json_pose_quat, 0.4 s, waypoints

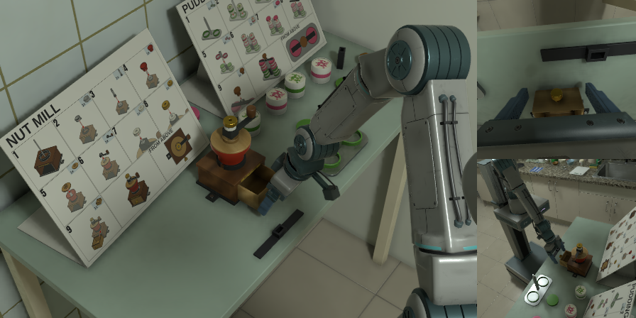R 558 -156 37, 37 6 -93, -17 99 0, 96. Camera -113 550 1095, 54 -47 -70, -67 -74 -1
{"arm": {"position": [0.558, -0.156, 0.037], "rotation": [0.189, -0.082, 0.978, 0.016], "gripper": 0.096}}

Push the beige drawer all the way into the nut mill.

{"arm": {"position": [0.560, -0.156, 0.036], "rotation": [0.189, -0.084, 0.978, 0.015], "gripper": 0.058}}
